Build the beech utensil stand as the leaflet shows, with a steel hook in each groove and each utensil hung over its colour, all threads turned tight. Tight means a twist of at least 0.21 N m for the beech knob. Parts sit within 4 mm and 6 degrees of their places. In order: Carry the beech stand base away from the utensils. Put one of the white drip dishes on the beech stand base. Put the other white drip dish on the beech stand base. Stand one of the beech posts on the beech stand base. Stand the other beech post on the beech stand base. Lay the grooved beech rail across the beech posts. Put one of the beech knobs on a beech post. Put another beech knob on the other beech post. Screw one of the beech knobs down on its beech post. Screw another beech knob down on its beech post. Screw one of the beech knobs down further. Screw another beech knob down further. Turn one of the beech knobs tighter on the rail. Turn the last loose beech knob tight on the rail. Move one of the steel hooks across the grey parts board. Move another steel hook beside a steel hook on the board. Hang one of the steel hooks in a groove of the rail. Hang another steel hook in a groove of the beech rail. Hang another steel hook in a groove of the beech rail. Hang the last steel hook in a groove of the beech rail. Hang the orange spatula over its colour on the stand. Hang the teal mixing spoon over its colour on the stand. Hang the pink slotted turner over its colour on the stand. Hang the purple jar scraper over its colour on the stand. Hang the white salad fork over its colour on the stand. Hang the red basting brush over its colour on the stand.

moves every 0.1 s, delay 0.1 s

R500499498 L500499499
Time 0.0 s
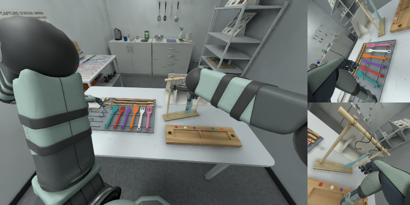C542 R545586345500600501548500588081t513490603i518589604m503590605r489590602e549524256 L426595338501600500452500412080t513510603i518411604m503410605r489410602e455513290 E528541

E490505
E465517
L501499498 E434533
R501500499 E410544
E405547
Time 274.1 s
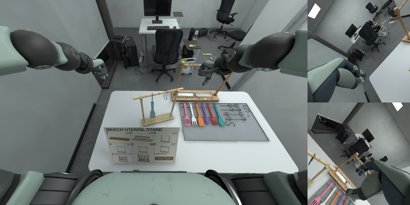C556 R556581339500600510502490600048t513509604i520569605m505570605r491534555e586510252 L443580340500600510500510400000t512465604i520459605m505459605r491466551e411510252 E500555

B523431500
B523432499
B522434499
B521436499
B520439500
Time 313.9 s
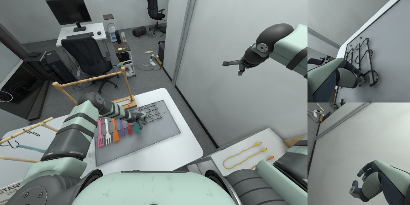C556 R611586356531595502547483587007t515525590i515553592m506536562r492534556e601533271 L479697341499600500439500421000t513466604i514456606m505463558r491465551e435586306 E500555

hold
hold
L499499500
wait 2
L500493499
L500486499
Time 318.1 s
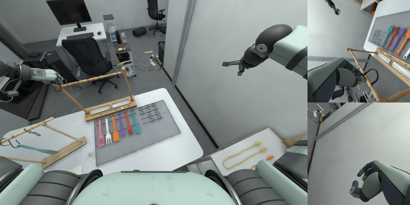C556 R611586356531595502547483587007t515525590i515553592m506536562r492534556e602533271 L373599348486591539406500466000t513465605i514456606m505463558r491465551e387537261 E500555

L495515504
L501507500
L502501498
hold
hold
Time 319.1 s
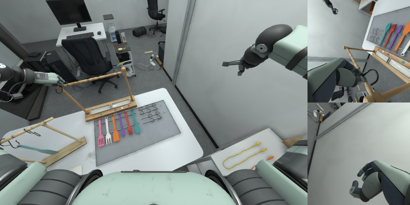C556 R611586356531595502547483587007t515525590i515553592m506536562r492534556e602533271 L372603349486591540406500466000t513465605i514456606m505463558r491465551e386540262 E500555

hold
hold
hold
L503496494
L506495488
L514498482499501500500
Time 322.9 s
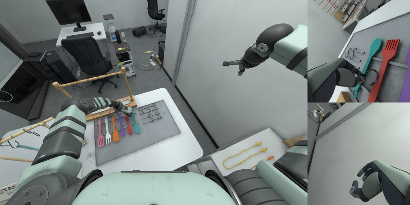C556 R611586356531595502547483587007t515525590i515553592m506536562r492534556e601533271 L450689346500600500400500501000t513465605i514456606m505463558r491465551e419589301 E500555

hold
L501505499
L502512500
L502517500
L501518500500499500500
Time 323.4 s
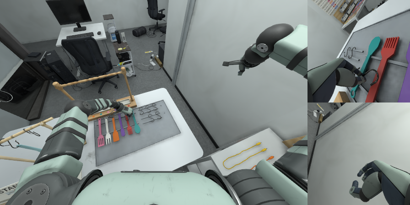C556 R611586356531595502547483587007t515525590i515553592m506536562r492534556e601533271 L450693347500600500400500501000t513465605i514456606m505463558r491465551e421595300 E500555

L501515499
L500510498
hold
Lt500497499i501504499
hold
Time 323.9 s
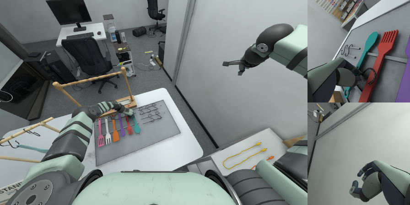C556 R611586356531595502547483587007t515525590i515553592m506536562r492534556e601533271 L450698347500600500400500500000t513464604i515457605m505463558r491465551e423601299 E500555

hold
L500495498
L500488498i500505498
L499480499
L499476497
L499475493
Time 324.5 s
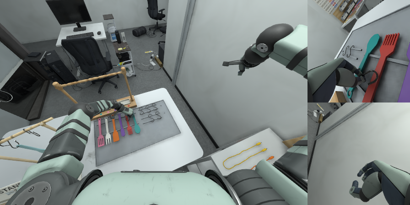C556 R611586356531595502547483587007t515525590i515553592m506536562r492534556e601533270 L450692347500600500400500501000t512465605i514457605m505463558r491465551e420592301 E500555

L500476490
L500477487e488472500
L500478486e490472499
L500477488e492473499
L500476490
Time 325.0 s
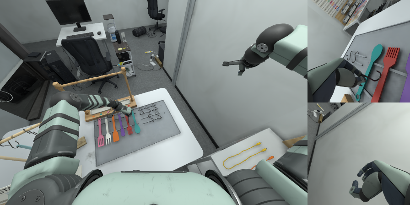C556 R611586356531595502547483587007t515525590i515553592m506536562r492534556e601533271 L450680341500600500400500501000t512465605i514457605m505463558r491465551e415575301 E500555

L499470493
L496465497500499500500
L485462499502498500500
L473461500504497500500
L464461501505496501500
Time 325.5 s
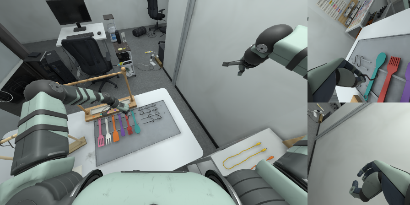C556 R611587356531595502547483587007t515525590i515553592m506536562r492534556e601533270 L446663339499600503400499499000t512465605i514457605m505463558r491465551e409558296 E500555

L461462501506495501500
L461463501506495501500
L462463501506495501500
L462463502506495501500
L462464502506495501500e483484474
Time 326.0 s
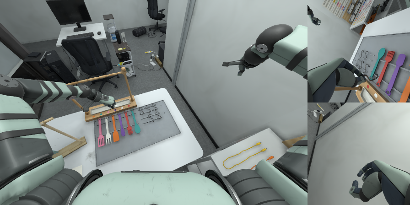C556 R611587356531595502547483587007t515525590i515553592m506536562r492534556e601533271 L426643341497599514401498490000t512465605i514457605m505463558r491465551e399544284 E500555

L461463502506495501500e484485473
L461462501506495501500e488486475
L462462501506495502500e490487477
L463463501506495502500
L462463502506495501500
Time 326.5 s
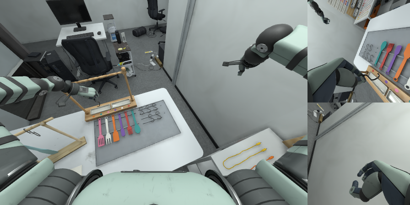C556 R611586356531595502547483587007t515525590i515553592m506536562r492534556e601533271 L406624343493597525402498481000t512465605i514457605m505463558r491465551e392536269 E500555

L462464502506495501500
L462463502506495501500
L462462501506495501500
L462463501506495502500
L463467502506495502500
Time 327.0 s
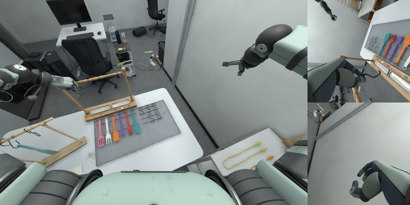C556 R611586356531595502547483587007t515525590i515553592m506536562r492534556e601533271 L385604345489593534404499471000t512465605i514457605m505463558r491465551e388534260 E500555

L469486504505496501500
L477506506503497501500
L487515506
L496514504
L500508501
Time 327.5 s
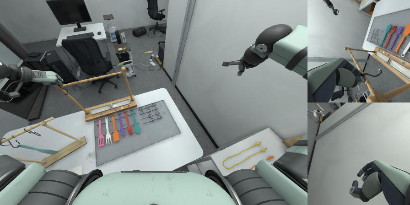C556 R611586356531595502547483587007t515525590i515553592m506536562r492534556e602533271 L372602349485591539406500466000t512465605i514457605m505463558r491465551e386540262 E500555

L502502498501500500500
hold
hold
hold
hold
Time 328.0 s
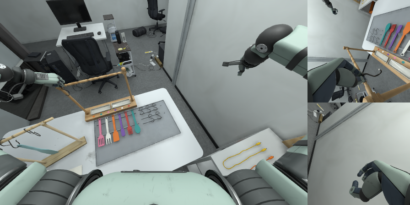C556 R611586356531595502547483587007t515525590i515553592m506536562r492534556e601533271 L372604349486591540406500466000t512465605i514457605m505463558r491465551e385540262 E500555

L501499500
L502499499
hold
L502499498
hold
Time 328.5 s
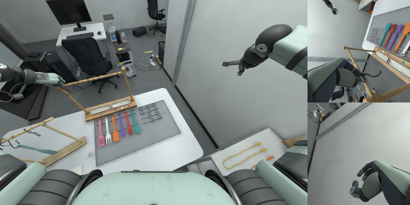C556 R611586356531595502547483587007t515525590i515553592m506536562r492534556e601533271 L372604349486591540406500466000t512465605i514457605m505463558r491465551e386540262 E500555

hold
L500499504500497500500
L499499509500494500500
L499499513500492500500
L498500515500492500500
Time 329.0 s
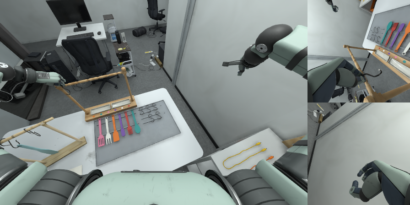C556 R611586356531595502547483587007t515525590i515553592m506536562r492534556e602533271 L372604352484591539408500461000t512465605i514457605m505463558r491465551e386541264 E500555

L498502513500494500500
L498504510501496501500
L499505506
L499504503
L500502500
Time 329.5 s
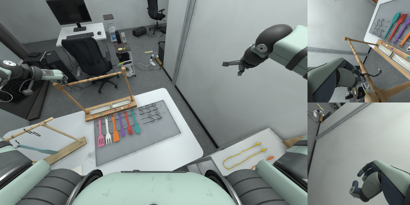C556 R611586356531595502547483587007t515525590i515553592m506536562r492534556e602533271 L370606358480591538411500454000t512465605i514457605m505463558r491465551e387544268 E500555

hold
hold
hold
hold
hold
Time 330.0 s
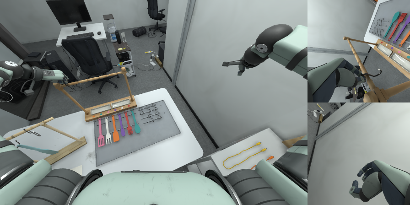C556 R611586356531595502547483587007t515525590i515553592m506536562r492534556e602533271 L370607358480590538411500454000t512465605i514457605m505463558r491465551e387544269 E500555

L501498498
hold
L501499498
hold
Lt501501500i500499500
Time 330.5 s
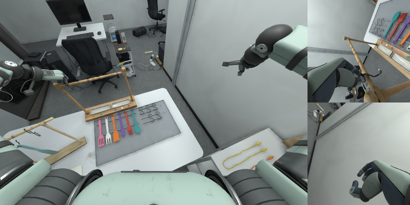C556 R611586356531595502547483587007t515525590i515553592m506536562r492534556e602533271 L370606358480590538411500454000t512465605i514457605m505463558r491465551e387544268 E500555

hold
Li500499500
Lt500501500i500499500
Li500499500
hold
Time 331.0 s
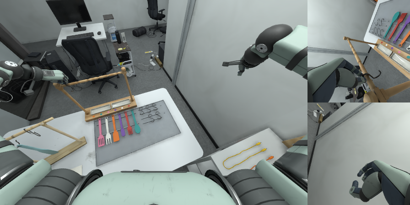C556 R611586356531595502547483587007t515525590i515553592m506536562r492534556e602533271 L370607358480590538411500454000t512467605i514455605m505463558r491465551e387544268 E500555

Lt500501500i500499500
hold
Li500499500
Lt500501500
Li500499500
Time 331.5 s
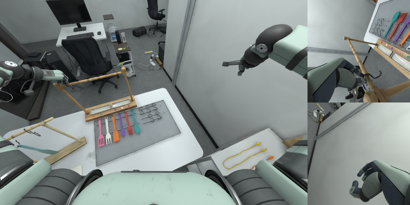C556 R611586356531595502547483587007t515525590i515553592m506536562r492534556e602533271 L370607358480590538411500454000t512468605i514454605m505463558r491465551e387544268 E500555

hold
Lt500501500i500499500
hold
Li500499500
hold
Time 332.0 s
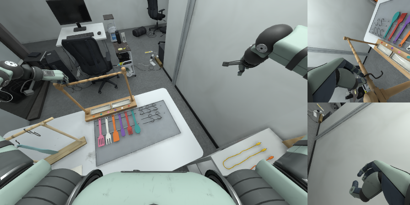C556 R611586356531595502547483587007t515525590i515553592m506536562r492534556e602533271 L370606358480590538411500454000t512469605i514453605m505463558r491465551e387544268 E500555

Lt500501500
Li500499500
hold
hold
Li500499500
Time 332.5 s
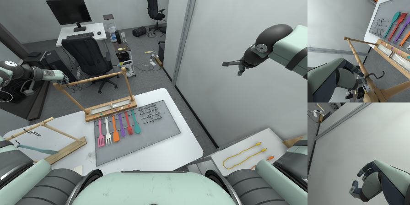C556 R611586356531595502547483587007t515525590i515553592m506536562r492534556e602533271 L370606358480590538411500454000t512470605i514452605m505463558r491465551e387544268 E500555

Lt500501500
hold
Li500499500
hold
hold
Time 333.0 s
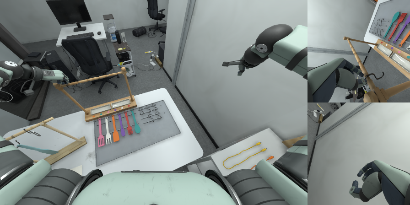C556 R611586356531595502547483587007t515525590i515553592m506536562r492534556e602533271 L370606358480590538411500454001t512471605i514451605m505463558r491465551e387544268 E500555

Li500499500
Lt500501499
hold
Li500499500
Lt500501500
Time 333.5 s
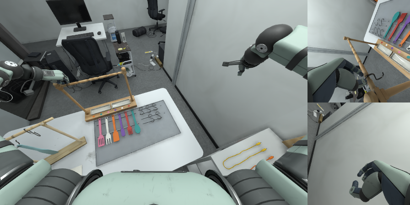C556 R611586356531595502547483587007t515525590i515553592m506536562r492534556e602533271 L370606358480590538411500454002t512472604i514450605m505463558r491465551e387544268 E500555

hold
Lt501501500i500499500m500500502r500500502
Lt501502500i499497500r500501504
Lr500501504
L502495497m500500502
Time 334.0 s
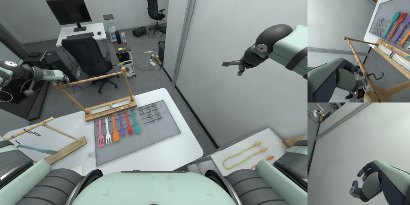C556 R611586356531595502547483587007t515525590i515553592m506536562r492534556e602533271 L370606358480590538411500454005t513473604i514449605m505463559r491466553e387544268 E500555

L502489495m500500502
L505480493
L508471490499499499500m500500502
L519477492498498498500
L535495496497496497500
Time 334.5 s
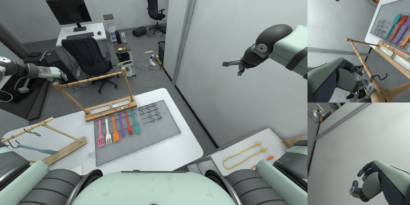C556 R611586356531595502547483587007t515525590i515553592m506536562r492534556e602533271 L373597355480591537412500453006t513474604i513447605m505463562r491466555e389536264 E500555

L545512501496495497500e508489501
L548519504495494497500
L549523505495494496500
L548524505496494496500
L547525504496494496500
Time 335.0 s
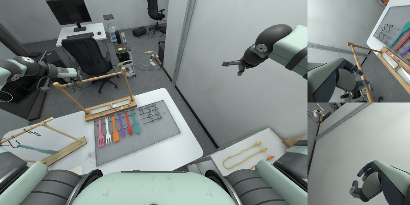C556 R611587356531595502547483587007t515525590i515553592m506536562r492534556e601533271 L396606357483595528417501444006t513474604i513447605m505463562r491466555e393532267 E500555

L546526503496495496500
L545529503496495496500
L543531504496495496500
L541533504496495496500
L539536503497495496500
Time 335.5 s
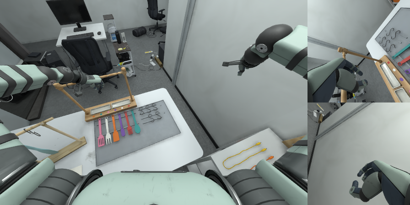C556 R611586356531595502547483587007t515525590i515553592m506536562r492534556e601533271 L420621359487597518423502436006t513474604i513447605m505463562r491466555e400535279 E500555

L536537502497496497500
L534539502497496497500
L533541503497496497500
L531542503497496498500
L531543502498496498500e517533524
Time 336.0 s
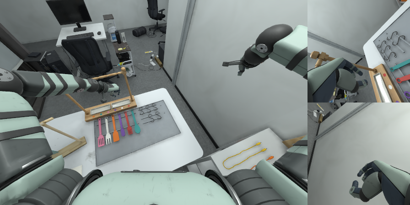C556 R611586356531595502547483587007t515525590i515553592m506536562r492534556e601533271 L440643360492599511428502430006t513474604i513447605m505463562r491466555e409547293 E500555

L531542502498496497500
L530543502497496497500
L530542503498497497500
L530543502498497498500
L530542502498496498500
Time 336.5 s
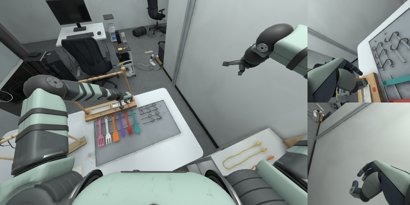C556 R611586356531595502547483587007t515525590i515553592m506536562r492534556e601533271 L456666362496600505434501425006t513474604i513447605m505463562r491466555e419566303 E500555

L529541502497496497500
L527537502498497497500
L521530501499498498500
L514519500499498499500
L507510500
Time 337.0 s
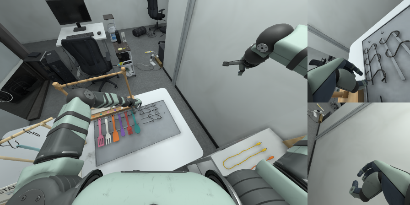C556 R611586356531595502547483587007t515525590i515553592m506536562r492534556e601533270 L470686363500600500438500421006t513474604i513447605m505463562r491466555e431583305 E500555

hold
hold
hold
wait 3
L498499499
L497499499
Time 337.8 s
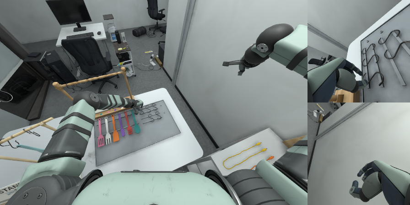C556 R611586356531595502547483587007t515525590i515553592m506536562r492534556e601533270 L471687363500600500439500421006t513474604i513447605m505463562r491466555e431584305 E500555

hold
hold
hold
L503499498500502500500
L506499497500504500500t500496499i500503499m500500499r500500499
L507500496500505500500t500499500i499500500m500501500r500500501
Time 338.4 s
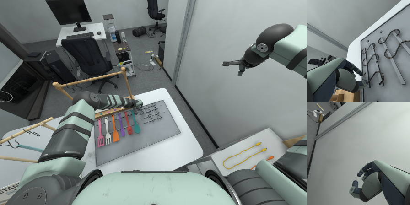C556 R611586356531595502547483587007t515525590i515553592m506536562r492534556e601533270 L472687363500600500437500422006t513474604i513447605m505463562r491466555e432584306 E500555

L507500497500505500500t500499500i500501500m500500499
Lt500498500i500502500m500500498r500500499
L501499498r500500498
Lt500501500i500500501m500500501r501500500
Lt500499500i500501500r500500501
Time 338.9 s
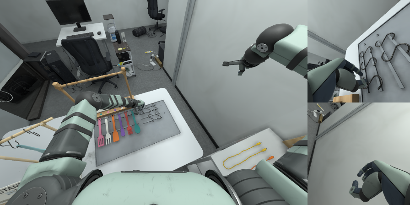C556 R611586356531595502547483587007t515525590i515553592m506536562r492534556e601533270 L474687362500600500433500426002t513471604i513450605m505464560r491466554e433585306 E500555

L498500499t500502500i500499500
L499506499500499499500t500501501
L499513499501498499500
L499520499501497500500
L499524499500497500500
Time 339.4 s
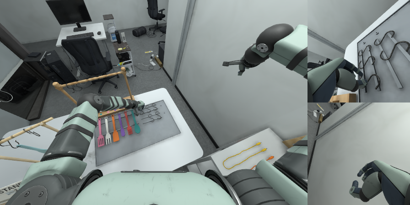C556 R611586356531595502547483587007t515525590i515553592m506536562r492534556e601533271 L474693362500600500435500424004t513473605i513449605m505464562r491466555e434590305 E500555

L500521499500498499500
L500513499
hold
L499506497t499498499
hold
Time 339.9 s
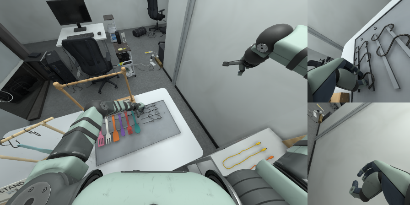C556 R611586356531595503547482587007t515525590i515553592m506536562r492534556e601533272 L474698364501600501437501423005t513474605i513449605m505463562r491466555e436596304 E500555

hold
L499502498t500497500
L499499498t500495500i500503500
hold
L499499498t500494500
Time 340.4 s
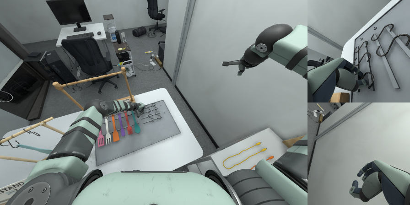C556 R611586356531595502547483587007t515525590i515553592m506536562r492534556e601533271 L474698363501600500437500423003t513473605i513451605m505464562r491466555e436595304 E500555

Lt500493499i500504500
Lt500493499
Lt500494499i500504500
Lt500495500i500504500
L499501499t500499499i500502499
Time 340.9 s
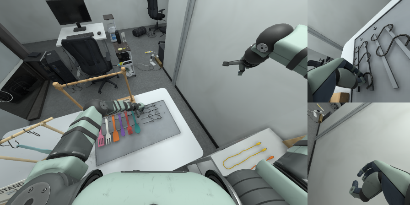C556 R611586356531595502547483587007t515525590i515553592m506536562r492534556e601533271 L474698362501600500437501423000t512467605i514454606m505464562r491466555e436595304 E500555

L499503499t501497498i501503498m500500498r500500499
Lm500500497r500500498
Lt501494499i501505499
L499500499t500494499m500500497r500500497
L499498499
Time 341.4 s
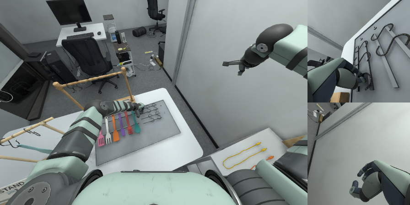C556 R611586356531595502547483587007t515525590i515553592m506536562r492534556e601533271 L474698363501600500437501423000t513466604i514457605m505463559r491466553e436596304 E500555

Lr500499498
Li500504499m500500499
L500498498
hold
hold
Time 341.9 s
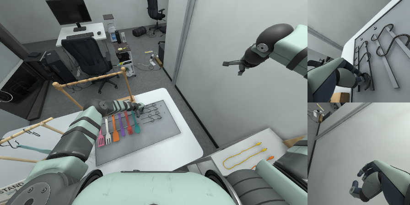C556 R611586356531595502547483587007t515525590i515553592m506536562r492534556e601533271 L474697362501600500437501423000t512465604i514457605m505463557r491465551e436595304 E500555

L499496499
L499491499
L499486499
L499483498e493486502
L499485498
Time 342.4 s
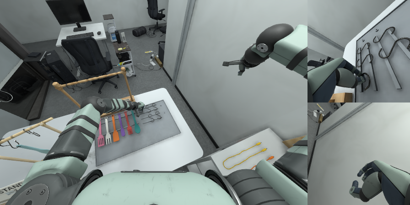C556 R611586356531595502547483587007t515525590i515553592m506536562r492534556e601533270 L474693362501600500437501423000t512465604i514457605m505463557r491465551e434590305 E500555

L499488499
hold
hold
hold
hold
